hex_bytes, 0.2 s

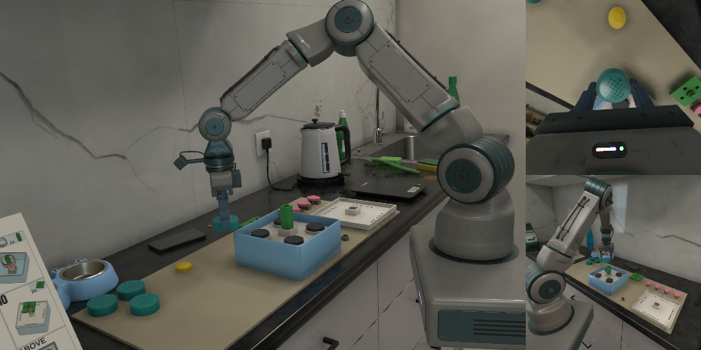R -115 376 1080, 0 100 0, -11 0 99, 59. Base. Camera 506, -2 25 97, 100 7 0

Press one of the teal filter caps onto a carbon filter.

5CE8587837F58167C0923800800800
